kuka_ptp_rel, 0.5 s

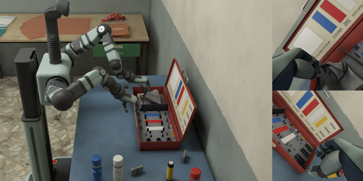R joints 156 65 52 127 70 1 -31, 454 -288 210, 9 2 -100, 100 1 9, 36, tips 13 15 104, 18 63 106, 3 64 105, -11 64 102. L joints 128 6 43 112 51 42 13, 581 70 112, 46 -1 -89, -89 -2 -46, 0, tips 13 -32 105, 18 -41 105, 2 -39 105, -11 -38 102. Torso joints 661. Base. Camera 345 -1617 1132, 8 85 -52, 100 -8 3

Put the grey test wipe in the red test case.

R: GRIP(36.4)
L: PTP_REL {A1 -0.49, A2 -1.60, A3 0.13, A4 4.02, A5 4.01, A6 5.45, A7 6.24}
